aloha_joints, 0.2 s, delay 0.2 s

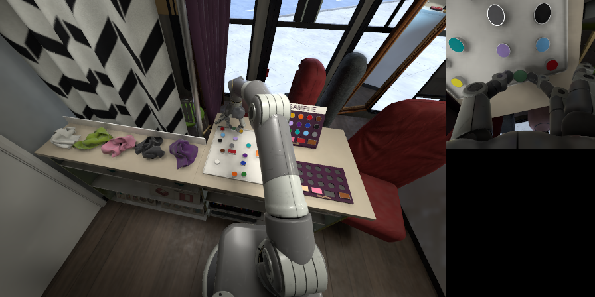R joints -12 57 4 59 -24 75 -70, 760 173 61, 1 2 -100, 44 90 2, 26, tips 0 -27 176, 30 114 166, 0 23 178, -30 115 164. Torso joints 758. Base. Camera 16 165 771, 62 6 -78, 10 -99 0
[-0.201, 0.993, 0.071, 1.028, -0.416, 1.305, -1.217, 0.17, 0.000, -0.027, 0.176, 0.030, 0.114, 0.166, 0.000, 0.023, 0.178, -0.030, 0.115, 0.164, 0.758, 0.000, 0.000, 0.000]

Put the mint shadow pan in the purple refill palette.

[-0.088, 0.781, 0.086, 1.415, -0.354, 1.100, -1.216, 0.08, 0.000, -0.024, 0.175, 0.030, 0.118, 0.162, 0.000, 0.019, 0.177, -0.030, 0.114, 0.165, 0.758, 0.000, 0.000, 0.000]
